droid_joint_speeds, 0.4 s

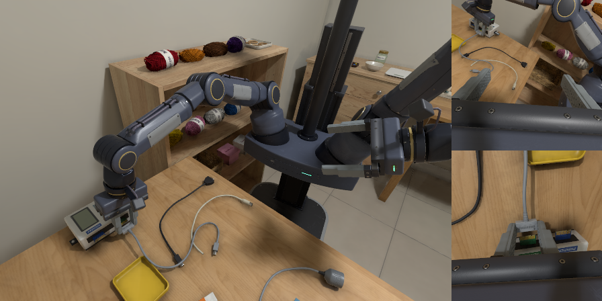R joints 5 68 -4 29 -18 75 98, 706 -296 47, 11 -3 -99, 97 -20 11, 31. L joints 1 14 -6 99 49 77 87, 441 102 299, 4 -91 -41, -95 -16 26, 110. Torso joints 396. Camera 913 96 580, -71 -38 -60, -50 86 5

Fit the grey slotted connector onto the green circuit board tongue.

[0.03, -0.02, 0.00, 0.04, 0.00, -0.02, -0.03, 0.80, 0.00, 0.00, 0.00, 0.00, 0.00, 0.00, 0.00, 0.00, 0.000]
